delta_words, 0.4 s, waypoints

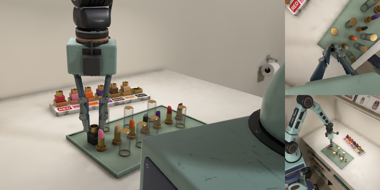R -98 268 562, -1 100 8, 99 0 12, 20. Camera 328, 1 34 94, 100 -4 0

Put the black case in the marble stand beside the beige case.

R right 3 up 55 away 12 cw 1 close 3
